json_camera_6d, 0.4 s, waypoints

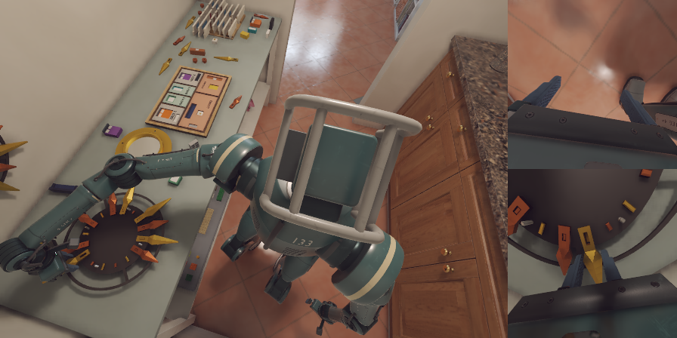R -583 299 725, -8 46 88, 65 70 -31, 33. L 328 731 1181, -4 48 88, -77 -58 28, 110. Base. Camera 1664, 5 -48 -88
{"right": {"position": [-0.583, 0.299, 0.725], "rotation": [0.758, -0.548, 0.354, 0.648, 0.697, -0.308], "gripper": 0.033}, "left": {"position": [0.328, 0.731, 1.181], "rotation": [-0.640, 0.663, -0.388, -0.767, -0.576, 0.283], "gripper": 0.110}, "base": [0.000, 0.000, 0.000]}

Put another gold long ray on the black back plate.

{"right": {"position": [-0.584, 0.301, 0.730], "rotation": [0.764, -0.544, 0.347, 0.640, 0.707, -0.300], "gripper": 0.023}, "left": {"position": [0.328, 0.731, 1.181], "rotation": [-0.640, 0.663, -0.389, -0.767, -0.576, 0.283], "gripper": 0.110}, "base": [0.000, 0.000, 0.000]}
